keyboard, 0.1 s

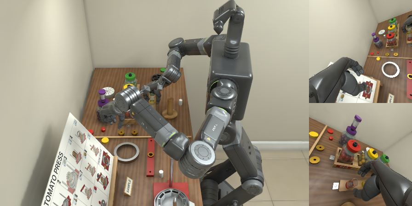R -9 1082 1359, 0 100 0, -89 0 46, 44, tips 15 17 124, 24 76 125, 7 76 125, -10 40 66, -22 39 60. L -150 858 928, 0 100 0, 72 0 -70, 26, tips 14 -26 124, 24 -67 125, 6 -67 125, -10 -40 66, -22 -39 60. Base. Camera 1191, 0 63 78, 100 0 0

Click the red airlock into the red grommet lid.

-
